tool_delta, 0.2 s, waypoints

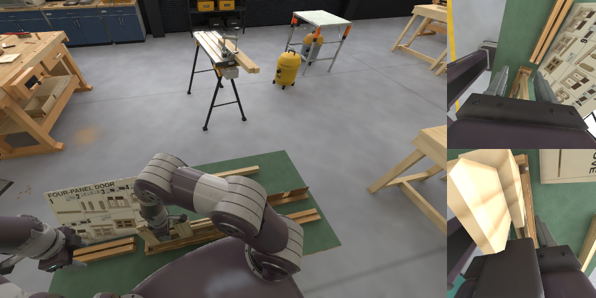R -237 793 236, -2 100 -1, -22 0 97, 54. L -445 637 115, 1 100 0, -40 1 92, 54. Base. Camera 1703, 0 75 66, 100 0 0

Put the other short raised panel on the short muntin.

R500501475 L500500500500500500500 B500500500
